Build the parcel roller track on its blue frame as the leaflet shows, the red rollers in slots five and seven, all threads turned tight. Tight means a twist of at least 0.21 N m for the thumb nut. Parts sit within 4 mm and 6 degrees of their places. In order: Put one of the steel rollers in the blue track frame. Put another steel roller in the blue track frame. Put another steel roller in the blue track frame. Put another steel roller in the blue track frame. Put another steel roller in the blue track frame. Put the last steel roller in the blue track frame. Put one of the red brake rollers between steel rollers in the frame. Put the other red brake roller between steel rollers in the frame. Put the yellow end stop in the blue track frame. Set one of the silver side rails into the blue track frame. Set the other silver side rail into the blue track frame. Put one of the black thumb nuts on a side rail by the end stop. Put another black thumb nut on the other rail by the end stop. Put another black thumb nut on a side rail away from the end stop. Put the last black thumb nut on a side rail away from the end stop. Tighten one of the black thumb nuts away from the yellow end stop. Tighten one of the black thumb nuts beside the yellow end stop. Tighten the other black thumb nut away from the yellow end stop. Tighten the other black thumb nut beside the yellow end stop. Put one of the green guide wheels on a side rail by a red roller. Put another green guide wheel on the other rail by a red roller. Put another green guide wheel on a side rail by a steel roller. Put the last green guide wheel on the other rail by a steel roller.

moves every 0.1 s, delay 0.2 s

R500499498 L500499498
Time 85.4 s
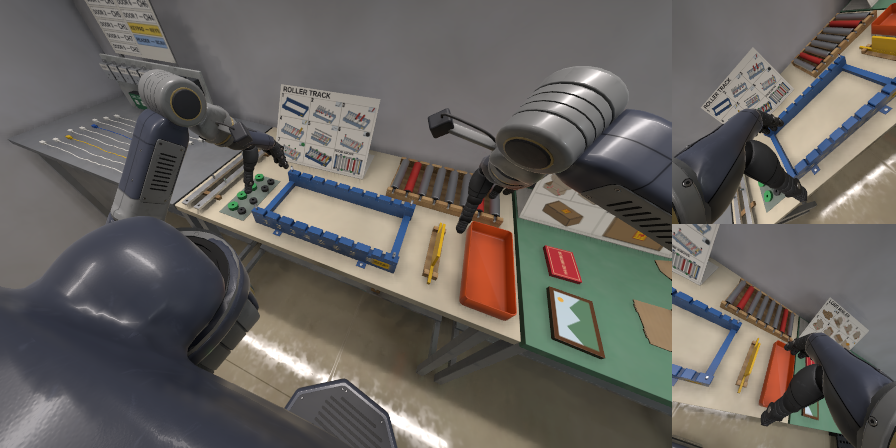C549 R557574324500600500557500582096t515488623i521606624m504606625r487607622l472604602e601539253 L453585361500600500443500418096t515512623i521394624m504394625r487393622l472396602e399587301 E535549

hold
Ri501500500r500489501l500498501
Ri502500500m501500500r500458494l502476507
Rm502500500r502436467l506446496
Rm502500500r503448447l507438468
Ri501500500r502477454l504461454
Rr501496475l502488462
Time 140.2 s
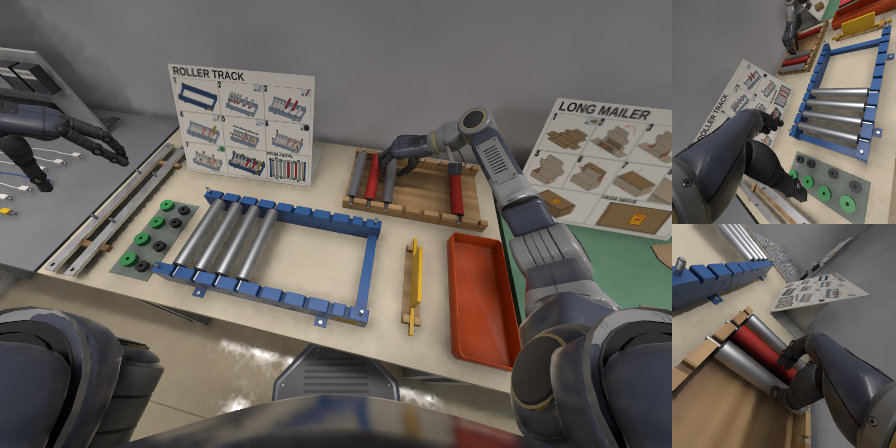C556 R537621378481596520404478518033t515523624i524570625m506571625r490540566l479539559e588591293 L383571325500600500418500443096t515512623i521394624m504394625r487393622l472396602e368562251 E500556

R501514499
R500508499
R500502499
hold
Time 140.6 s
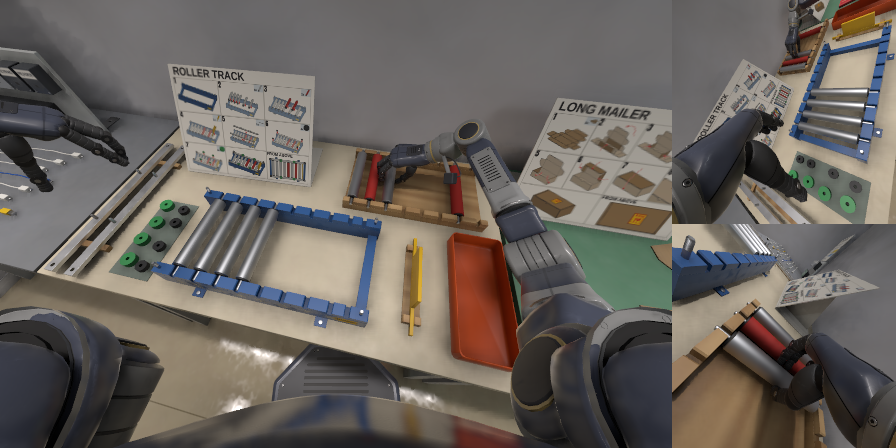C556 R537628377480596520404477518033t515523624i524570625m506571625r490540566l479539559e587594291 L382571325500600500418500443096t515512623i521394624m504394625r487393622l472396602e368562251 E500556

hold
Rt500505500i500496500m500496500
R501500499
Rt500502500i500496500m500495500
Rt500499500i500501500m500498500
Rt501517496i499492498m499493498r500500499l500500499
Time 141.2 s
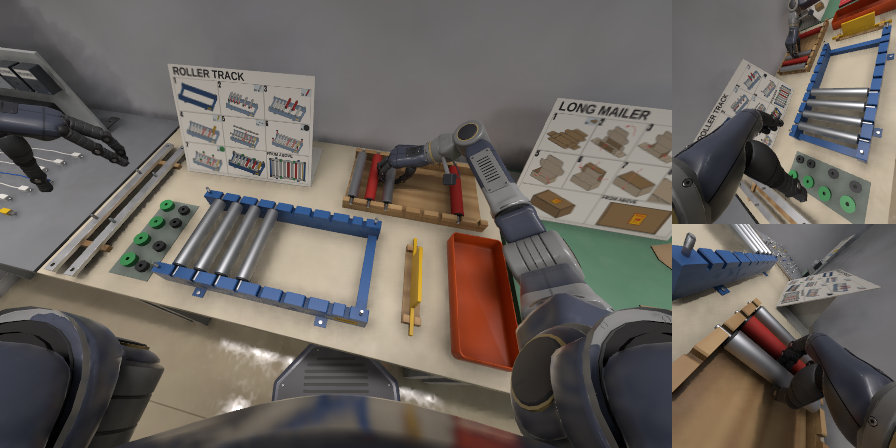C556 R537628377481596520404477518029t515524625i524569625m506569625r490540566l479539559e586594291 L382571325500600500418500443096t515512623i521394624m504394625r487393622l472396602e368562251 E500556

Rt503533488i498485495m499487494r500500497l500500497
Rt505544480i497478493m499481491
Rt505542481r500500497
Ri497478492m499480491r500500497l501500498
R500498499t505541481l501501498
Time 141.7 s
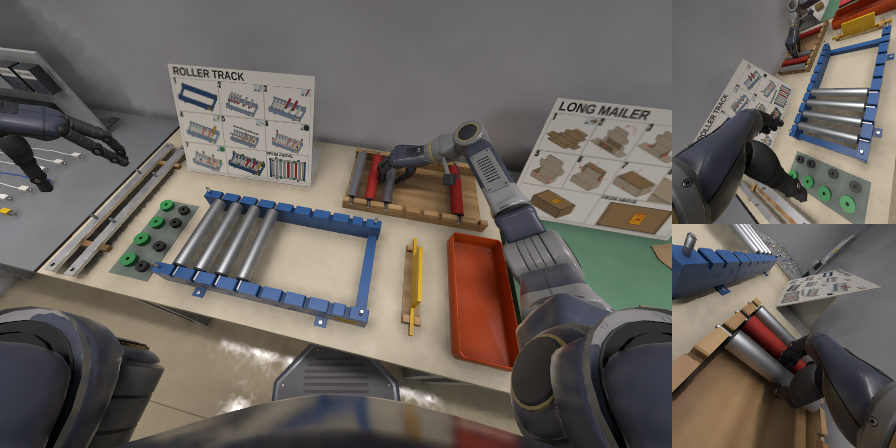C556 R537628377481596520404477518025t515527624i523568625m506567625r490540563l479539557e586594291 L382571325500600500418500443096t515512623i521394624m504394625r487393622l472396602e368562251 E500556

R500486499r500500497l500501498e504493502
R500472499t505541480r500500497l500500498e507487504
R498459497e508484505
R494453492r500501497l500500498e507484505
R483460481500500499500e507491500
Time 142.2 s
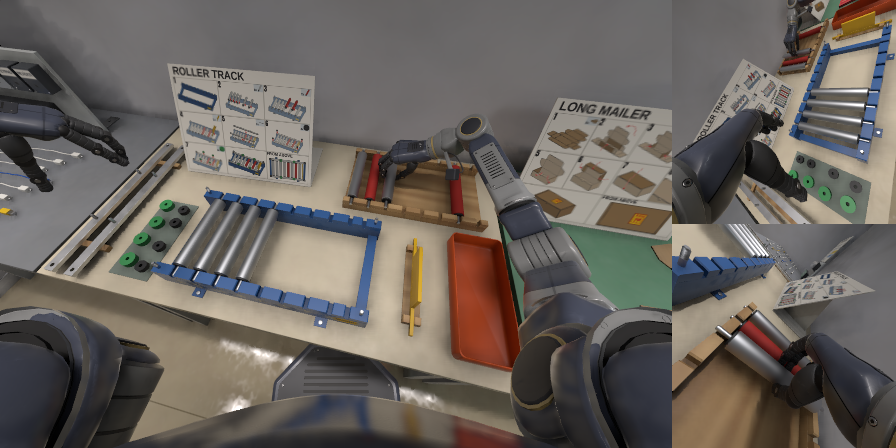C556 R537622377481596520404477518025t515527624i522567625m505566625r490540560l479540554e588591292 L383571325500600500418500443096t515512623i521394624m504394625r487393622l472396602e368562250 E500556

R472474471500500498500e506499495
R466487465499501497500r499501499l500501499
R465495463499501497500
R464499461499500497500
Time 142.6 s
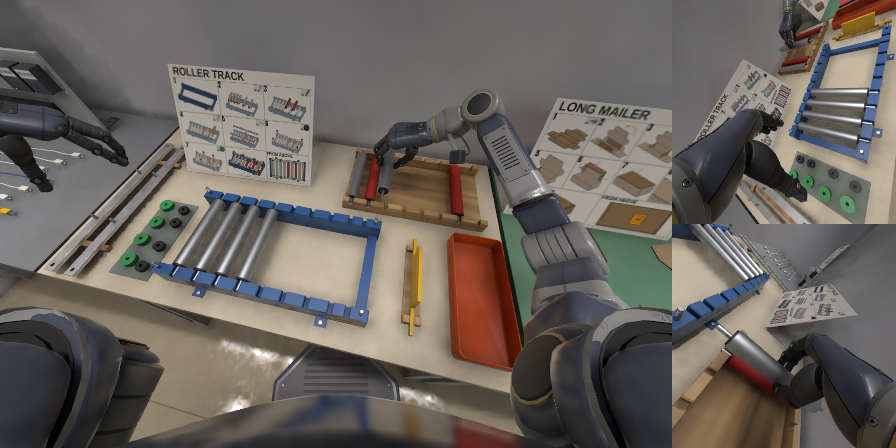C556 R529607370482596520404479518025t515527624i522567625m505567625r490541557l479540552e591588291 L382571325500600500418500443096t515512623i521394624m504394625r487393622l472396602e368562251 E500556

R464499461499500498500r500502499l500501499
R463499462499500498500e497503501
R463499462499500497500e496499505
R463499462500500497500e492499508
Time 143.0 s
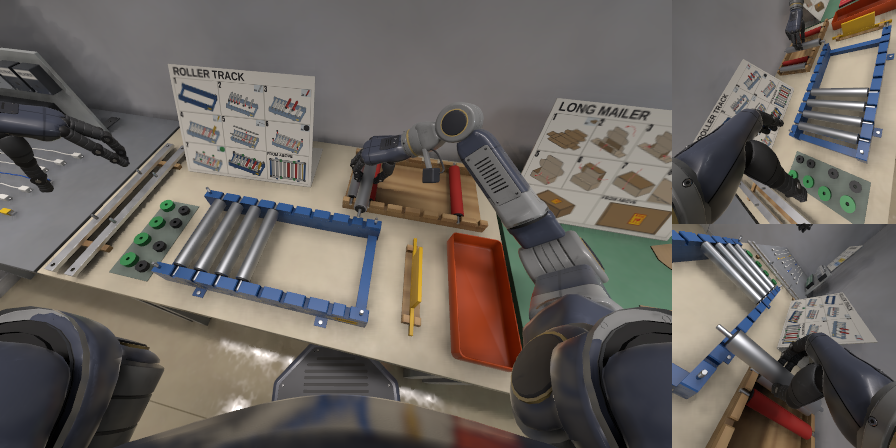C556 R513606353487597519403484519025t515527624i522567625m505567625r490542556l478541551e591592289 L383571325500600500418500443096t515512623i521394624m504394625r487393622l472396602e368562251 E500556

R463499461500501498500e489499510
R464499461499501498500
R464498462499500498500
R464498462499500497500
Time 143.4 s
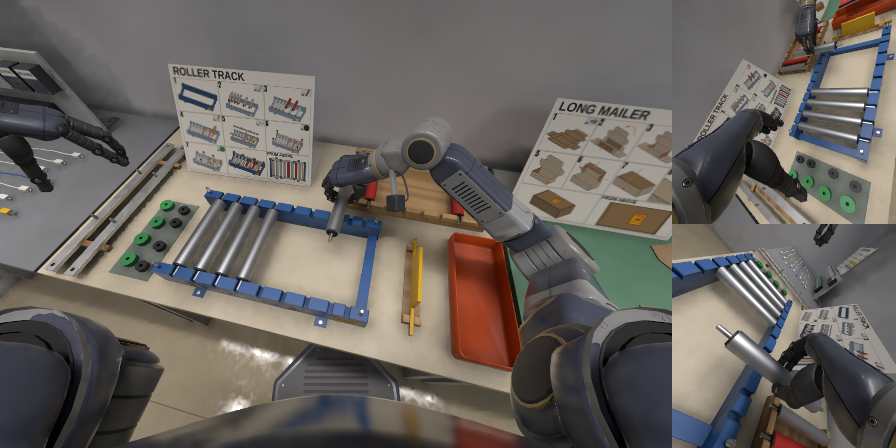C556 R496606337492598518403488520025t515527624i522567625m505567625r490543556l478542551e588591292 L383571325500600500418500443096t515512623i521394624m504394625r487393622l472396602e368562251 E500556

R465500462499500497500
R468508466499501498500
R474516472500501498500
R485520482t504541480e488507501
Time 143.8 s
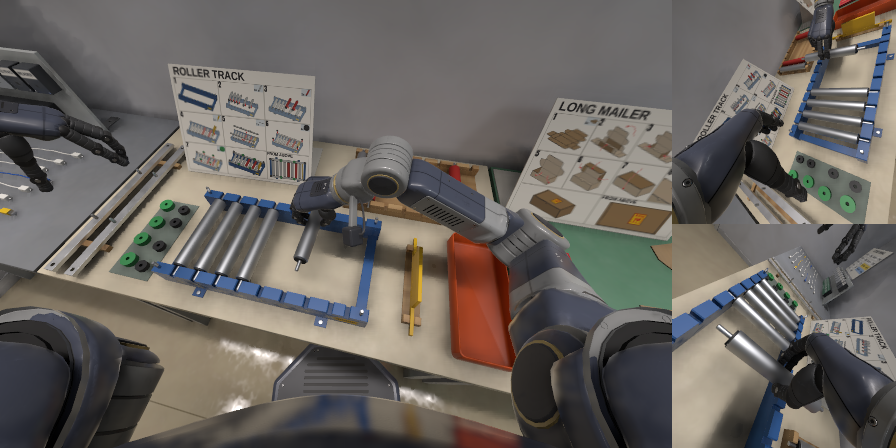C556 R479606319497599517402493521025t515527624i522567625m505567625r490543556l478542551e575589301 L383571325500600500418500443096t515512623i521394624m504394625r487393622l472396602e368562251 E500556

R495519492
R500512498
hold
hold
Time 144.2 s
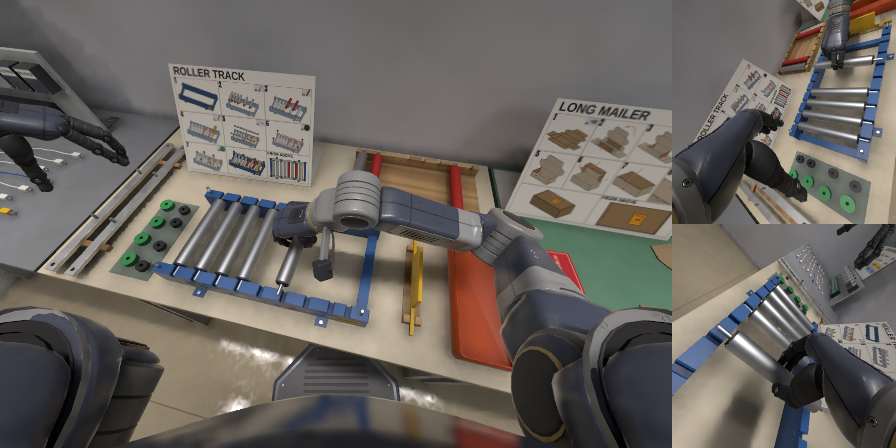C556 R473614313499599517402495522025t514527624i522567625m505567625r490543556l478542551e572592301 L383571325500600500418500443096t515512623i521394624m504394625r487393622l472396602e368562251 E500556

hold
R501500499498498500500
R501503499497497501500
R501508499
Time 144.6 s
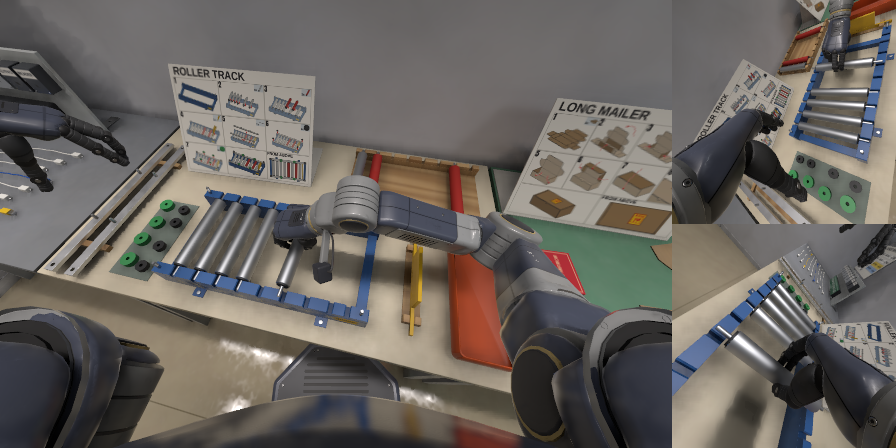C556 R472615313498599517402495521025t514527624i522567625m505567625r490543556l478542551e572593301 L383571325500600500418500443096t515512623i521394624m504394625r487393622l472396602e368562251 E500556

R501512499500499500500
R502513499
R501512498
R501506498
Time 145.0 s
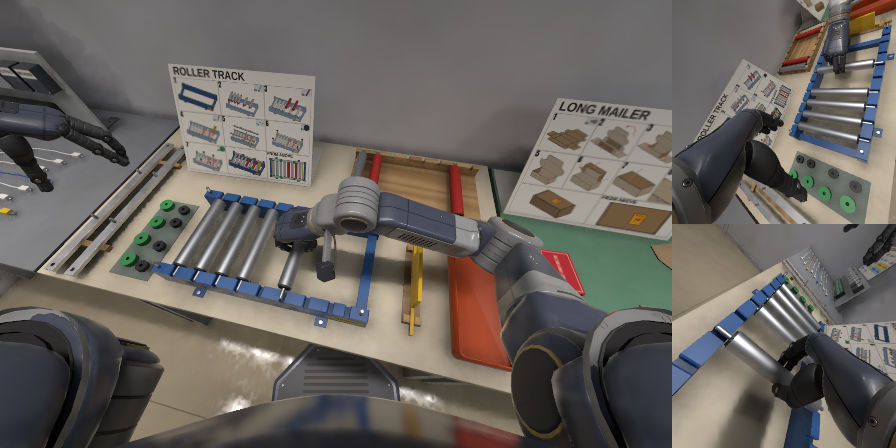C556 R472619312497599514402495519025t514527624i522567625m505567625r490543556l478542551e573595299 L383571325500600500418500443096t515512623i521394624m504394625r487393622l472396602e368562251 E500556

R501501499
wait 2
Rt501522493i500489497m500490496
Rt501500500i500499500m500499500
Rt500499500i500502500m500501500
R501497499t500498500i499503500m500503500
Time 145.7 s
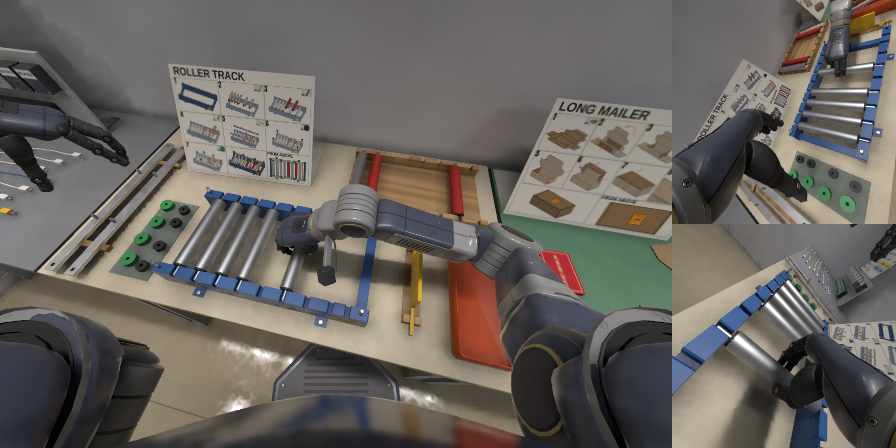C556 R472622312497599514402495518026t514526624i523568625m505567625r490543556l478542551e573597297 L383571325500600500418500443096t515512623i521394624m504394625r487393622l472396602e368562251 E500556

R501487499t500498500i499504500m500504500
R502475501i500503500
R507470511t500496500i501500500m500501500r500498502l500499502e503481512
R514471523502500500500t500498500i501498500m501499500r500499504l500499503
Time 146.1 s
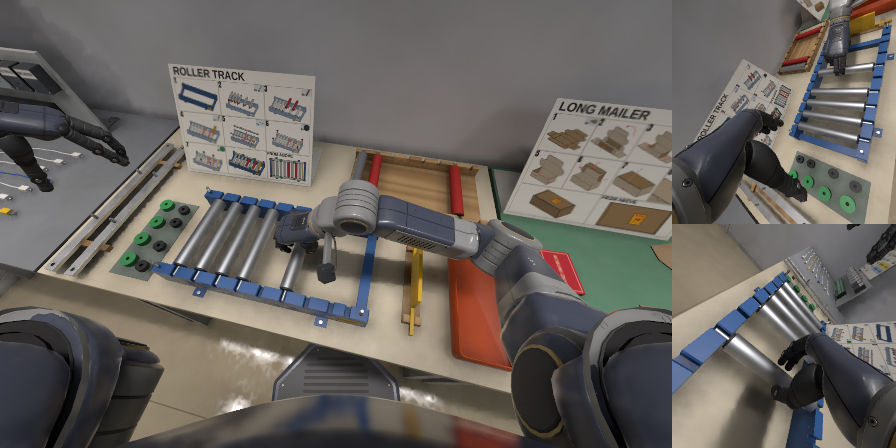C556 R473618312497599514402495518032t514524624i522571625m505571625r490543556l478542551e573596298 L383571325500600500418500443096t515512623i521394624m504394625r487393622l472396602e368562251 E500556

R521482533503500500500t501500500i501498500m501499500r500497505l501498506
R524494539503500501500r500499506l501499503
R525499543503501501500
R525500543503501501500r500500504l500500502
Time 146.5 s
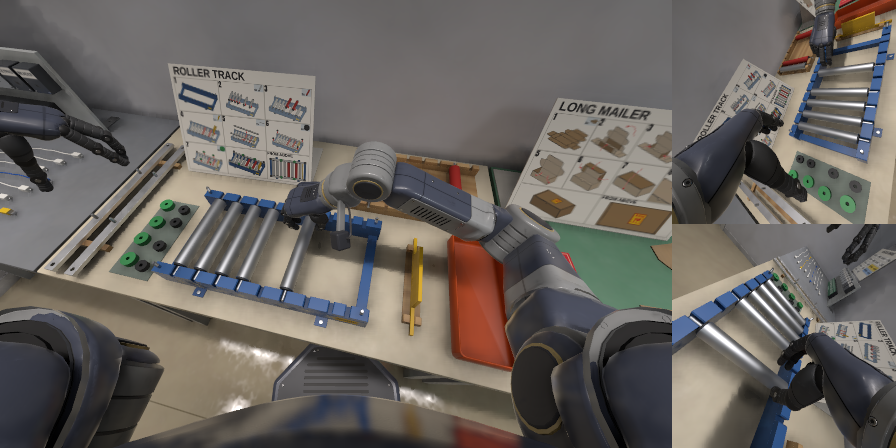C556 R479609324497599517402494518033t515522624i523570625m506570625r490541560l478540555e576589301 L383571325500600500418500443096t515512623i521394624m504394625r487393622l472396602e368562251 E500556

R525500542503500500500r500500502e511495496
R525500542503500500500r500500502e509494498
R525500543504500501500l500500502e506495499
R525500542504501501500r500500501
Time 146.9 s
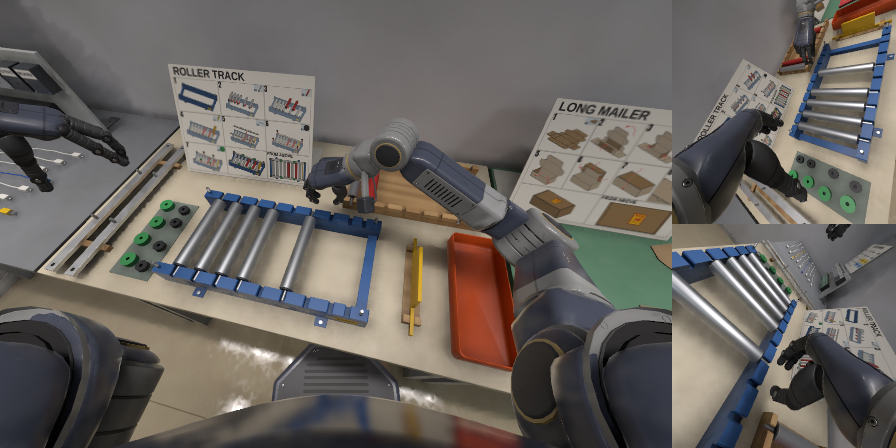C556 R490609344497598521402493518033t515522625i523570625m506570625r490540565l478540557e582588299 L383571325500600500418500443096t515512623i521394624m504394625r487393622l472396602e368562251 E500556

R526499542503501500500
R525500542503500500500l501499501
R525500542504500501500
R524502540
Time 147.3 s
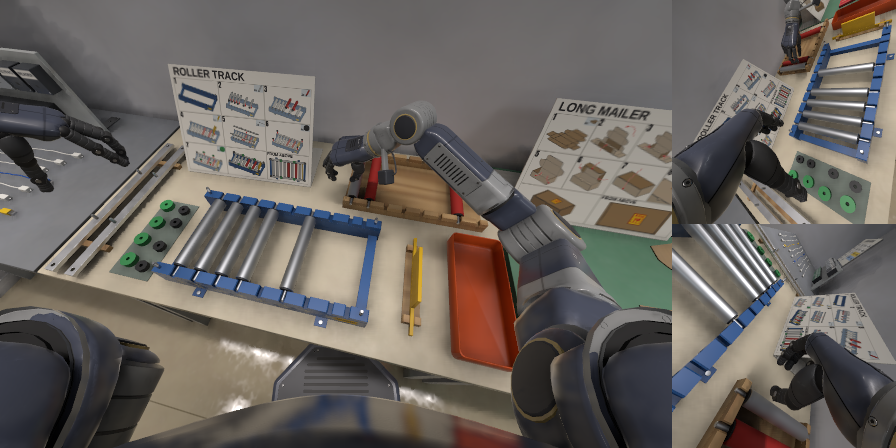C556 R501609363496597526402491519033t515522625i523570625m506570625r490540566l478540559e583586299 L383571325500600500418500443096t515512623i521394624m504394625r487393622l472396602e368562251 E500556

R521512534503501500500e494497506
R516522526503501500500e495502502
R510524515502500500500
R504520505
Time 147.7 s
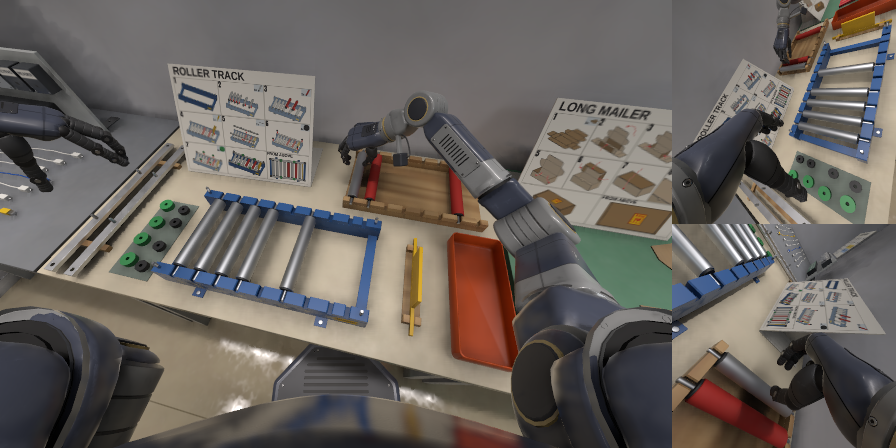C556 R510613380496595530402490519033t515522625i523570625m506570625r490540566l479539560e581584301 L383571325500600500418500443096t515512623i521394624m504394625r487393622l472396602e368562251 E500556

R501511499
R501503498
hold
hold
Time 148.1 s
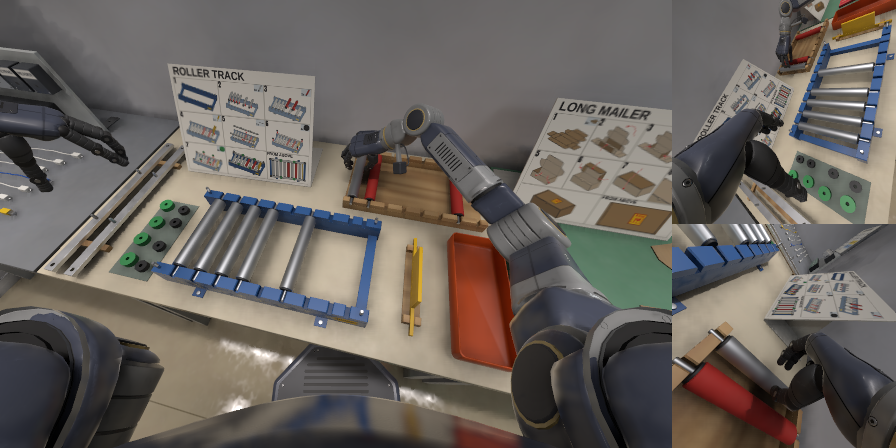C556 R512620383495595530402490518033t515522625i523570625m506570625r490540566l479539560e579587301 L383571325500600500418500443096t515512623i521394624m504394625r487393622l472396602e368562251 E500556

R501509498t500501500
R501517497501501501500t500506499i500498500m500498500l500500499
R501519498t500501500i501500500m501500500l501500500
R501515499t500506499i500497500m500497500r500500499l500500499
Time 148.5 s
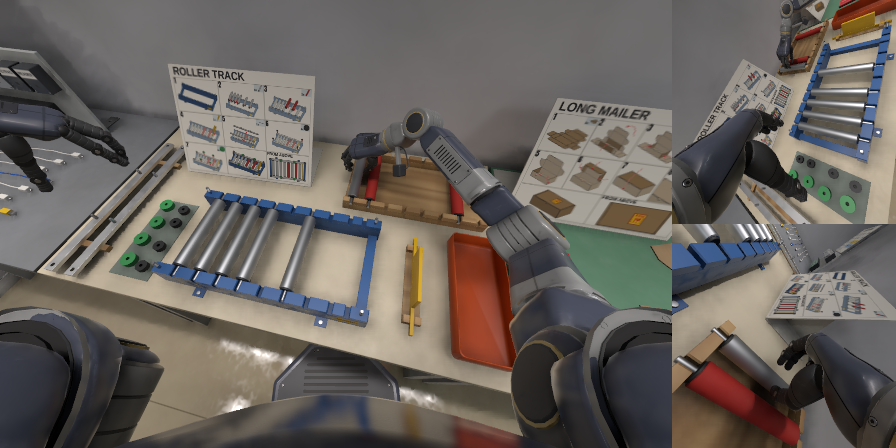C556 R512623382495595531402489519032t515523624i523570625m506570625r490540566l479539560e579588300 L383571325500600500418500443096t515512623i521394624m504394625r487393622l472396602e368562251 E500556

R500508498t500499500i501500500m500500501r500500501l500500501
R500502498t500499500i500499500m499500500
Rm500501500r500500501
Ri499500500
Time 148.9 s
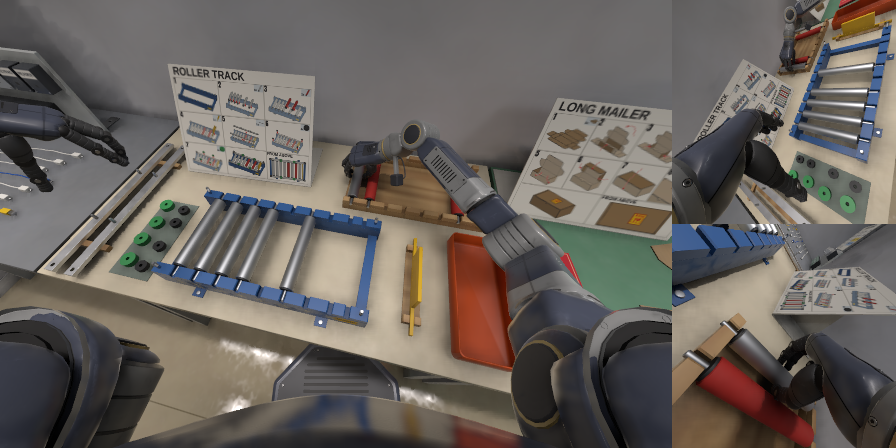C556 R512628382495595531403489519029t515525624i524569625m506569626r490540566l479539559e579592298 L383571325500600500418500443096t515512623i521394624m504394625r487393622l472396602e368562251 E500556

hold
Ri500495500m500496500
Rm500495500
R501501500i500499500m500495500
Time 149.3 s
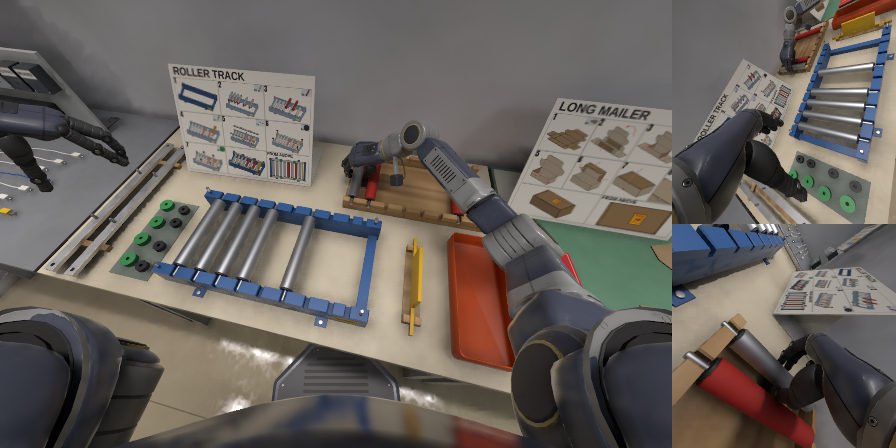C556 R512628382495595531403489519030t514524624i523569625m506570625r490540567l479539560e579592298 L383571325500600500418500443096t515512623i521394624m504394625r487393622l472396602e368562251 E500556

R501501500500500500500t501508499i499496499m500497499r500500499l500500499
Rt503525493i498489497m500491496r500500497l500500497
Rt505539484i498481493m499484492l501500497
Rt505542481i497479492m499481491r500500497
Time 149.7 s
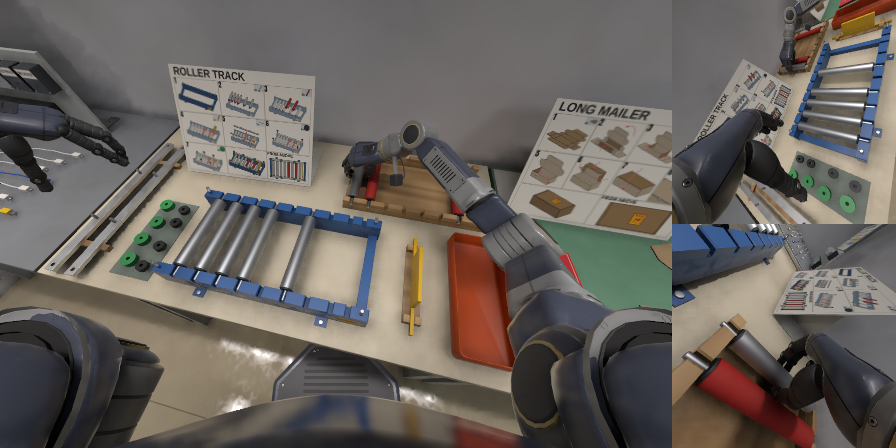C556 R512628382495595531402489519028t514524624i524567626m506566626r490540566l479539560e579591299 L383571325500600500418500443096t515512623i521394624m504394625r487393622l472396602e368562251 E500556

R501500499t505542481i497478492m499480491r500500497l501501497
Rr500500497
Rr500500497
R501498499r500500497l500500498
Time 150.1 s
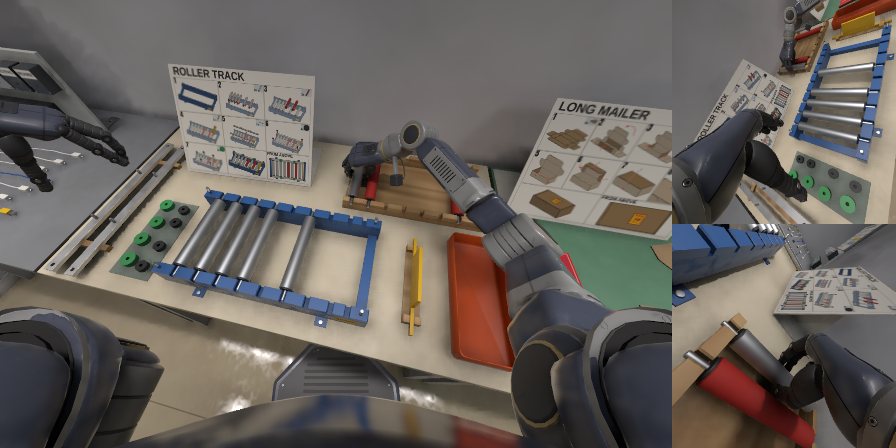C556 R512628382495595531402489519025t514526624i523566625m507566625r490540562l479540556e579592298 L383571325500600500418500443096t515512623i521394624m504394625r487393622l472396602e368562251 E500556

R501487499
R501473499r500501497l500500498
R500459496e507480508
R499453490
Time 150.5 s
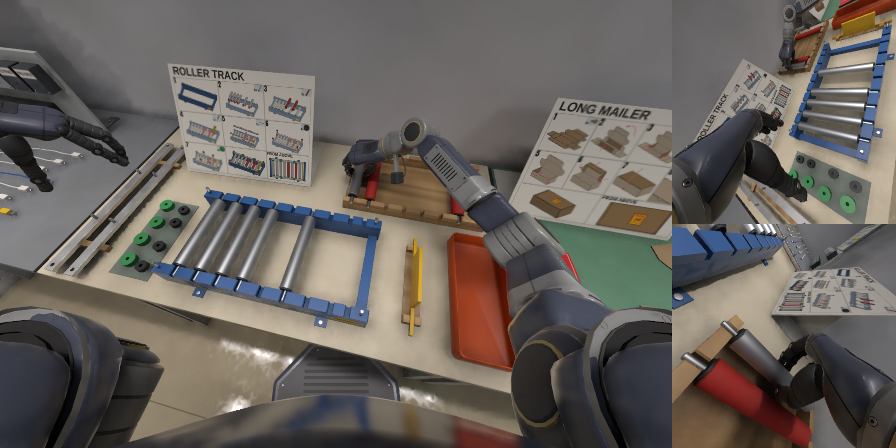C556 R512625382495595531402489519025t514526624i523566625m507566625r491540559l479540553e579591298 L383571325500600500418500443096t515512623i521394624m504394625r487393622l472396602e368562250 E500556

R496460476500500499500r499501499l500501499
R494472462
R493486453499500499500
R492495450r500501499l500501499e516507485
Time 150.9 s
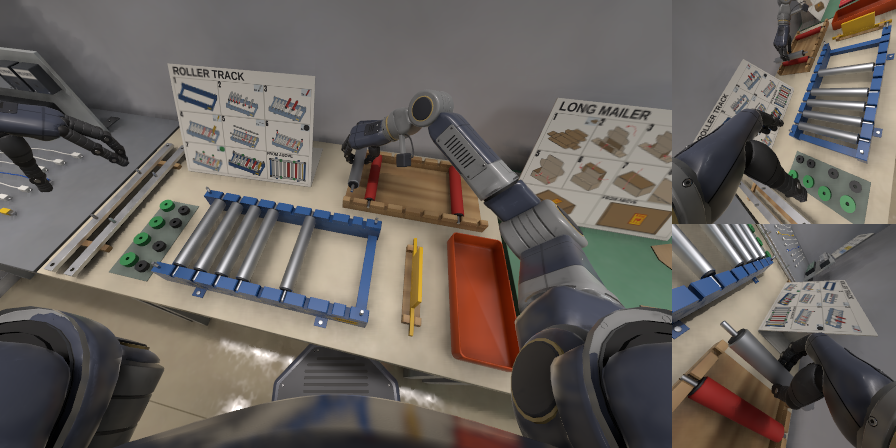C556 R510608375496595531402490519025t514526624i523566625m507566625r490541557l479541552e583584300 L383571325500600500418500443096t515512623i521394624m504394625r487393622l472396602e368562250 E500556

R491499449e513508485
R491500449499500499500e511509485
R491500448e508508487
R491499448500500499500e507507489
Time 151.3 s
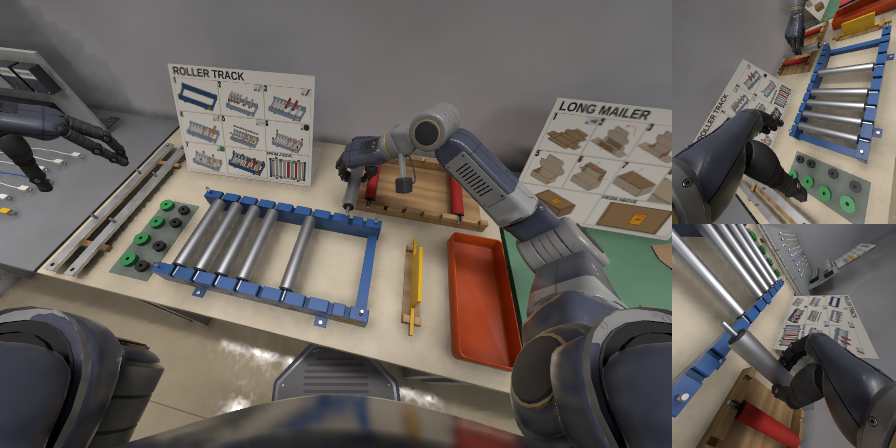C556 R506605353497595531402491520025t514526624i523566625m507566625r490542556l478542551e590587293 L383571325500600500418500443096t515512623i521394624m504394625r487393622l472396602e368562251 E500556

R491499449500501499500e505507491
R492499449499501499500e502506493
R492499449499500499500e500505496
R492501450499500498500e498505499
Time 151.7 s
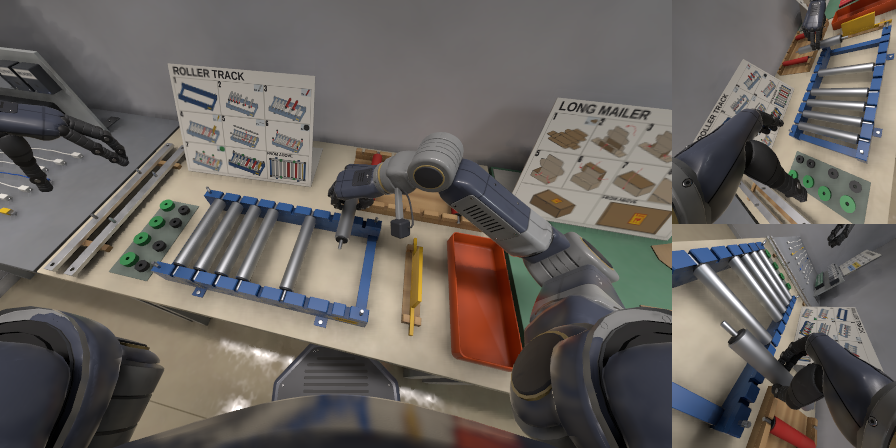C556 R502605331499595531402493521025t514526624i523566625m507566625r490542556l478542551e593591288 L383571325500600500418500443096t515512623i521394624m504394625r487393622l472396602e368562251 E500556

R492509455e496509497
R493517463e497513491
R497520477
R499519490
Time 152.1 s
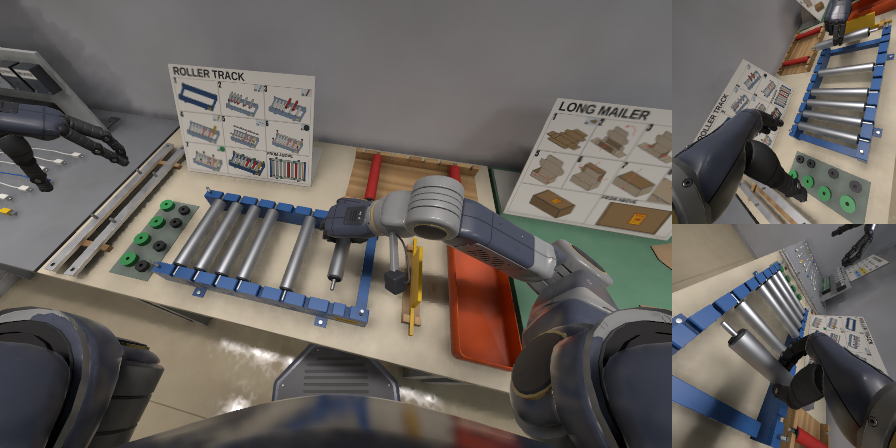C556 R498608311501595530402495521025t514526624i523566625m507566625r490542556l478542551e593594286 L383571325500600500418500443096t515512623i521394624m504394625r487393622l472396602e368562251 E500556

R500512497
hold
R501499499
hold
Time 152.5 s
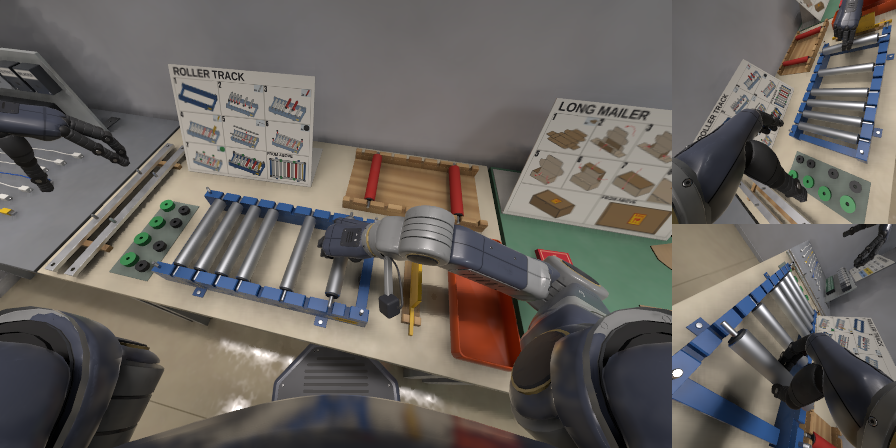C556 R497615307501595530402495521025t514526624i523566625m507566625r490542556l478542551e593599281 L383571325500600500418500443096t515512623i521394624m504394625r487393622l472396602e368562251 E500556

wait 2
R502499499
R502499500
hold
R501500499
hold
